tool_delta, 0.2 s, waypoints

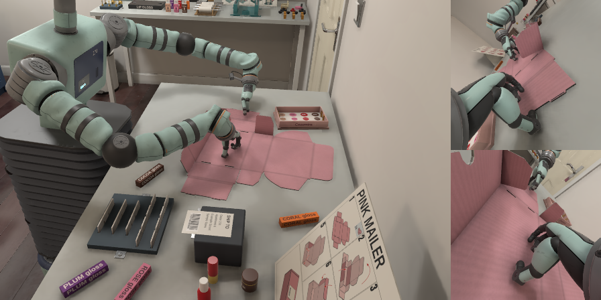R 28 725 1044, 1 100 0, 58 -1 81, 28, tips 11 11 91, 13 67 91, 5 37 62. L 86 723 1314, -1 99 -17, 8 17 98, 29, tips 13 -11 90, 13 -67 91, 5 -37 62. Base. Camera 726, 1 56 83, 100 -1 0

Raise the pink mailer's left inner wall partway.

R500500515501501499501t499501501i499505502m500500501 L499496504500501500499t500500500i500500500m500500500 B500500500
